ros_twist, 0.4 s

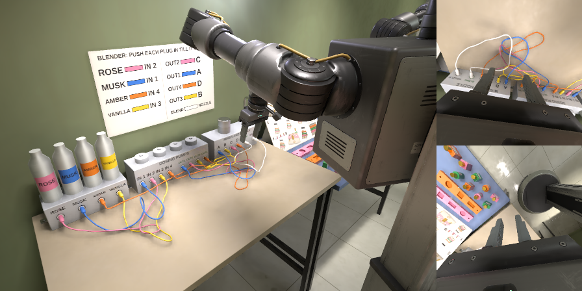R 374 -169 249, 0 0 -100, -100 -2 0, 26. L 463 238 175, 21 11 -97, -47 88 0, 60. Camera -393 519 590, 88 -16 -45, -19 -98 -2

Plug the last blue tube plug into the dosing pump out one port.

finished: true
